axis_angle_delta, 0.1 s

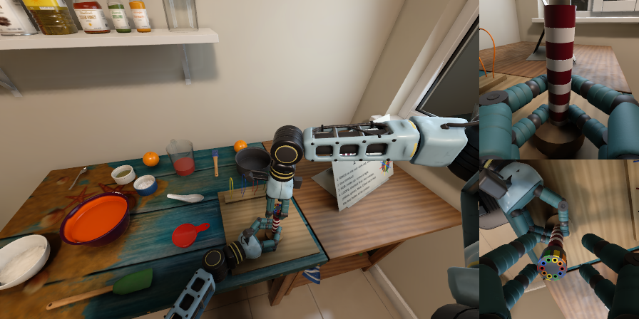R 419 -191 942, 0 0 -100, 94 -35 1, 45, tips 19 -30 131, 19 31 131, -19 30 131, -19 -31 131. L 411 -204 820, 32 -95 -2, -95 -32 0, 13, tips 19 15 129, 19 -14 130, -19 -15 130, -19 15 130. Base. Camera 135 -19 1388, 74 -17 -64, -22 -97 0

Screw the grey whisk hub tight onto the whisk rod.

right position: 0.0 -0.1 0.0; rotation: 0.96 0.27 0.12 0.1; gripper: 4.5; thumb: 0.0 0.0 0.0; index: 0.0 0.0 0.0; middle: 0.0 0.1 0.0; ring: 0.0 0.0 0.0
left position: -0.1 -0.1 -0.3; rotation: -0.57 0.53 -0.63 0.3; gripper: 1.1; thumb: 0.1 0.2 0.0; index: 0.0 -0.2 0.0; middle: 0.0 -0.2 0.0; ring: 0.0 0.2 0.0
base: 0.0 0.0 0.0
